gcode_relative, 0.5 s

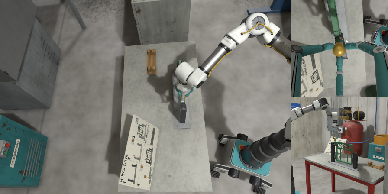R 613 -35 328, -1 0 -100, -95 32 1, 27, tips 0 -21 198, 16 10 198, -17 10 198. Base. Camera 480 508 1554, 26 -35 -90, -92 -37 -13

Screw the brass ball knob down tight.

G91 G1 X0.9 Y0.5 Z-0.3 A0.0 B-0.2 C-38.3 S12.1
M100 (thumb) 0.0 0.9 -0.1
M100 (index) -1.5 -1.7 -0.2
